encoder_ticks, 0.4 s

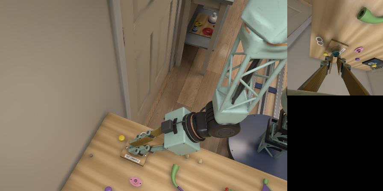R joints -51 57 124 29 -47 2, 640 558 64, 67 26 -69, -35 94 2, 17. Torso joints 230. Camera 479 838 854, 24 -52 -82, -91 -42 0
1470,2702,3457,2377,1511,2074,17,230

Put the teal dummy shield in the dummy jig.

1458,2709,3453,2423,1507,2065,0,230
